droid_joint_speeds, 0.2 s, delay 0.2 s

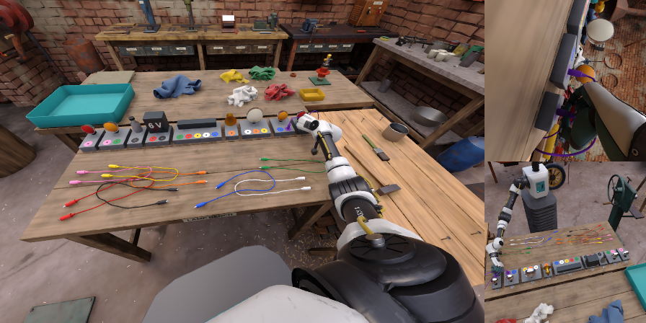R joints 32 43 58 64 -28 -98, 616 -640 845, 58 -65 -50, 76 65 4, 1, tips 15 35 106, 18 57 109, 7 45 63, -10 43 56, -22 42 51. Torso joints 297. Base. Camera 99 -34 1391, 57 -27 -77, -39 -92 3

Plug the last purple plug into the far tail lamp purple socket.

[0.02, 0.00, -0.03, 0.02, 0.00, -0.03, 1.00, 0.000, 0.000, 0.000, 0.000, 0.000, 0.000, 0.000, 0.000, 0.000, 0.000, 0.000, 0.000, 0.000, 0.000, 0.000, 0.000, 0.000, 0.000, 0.00]
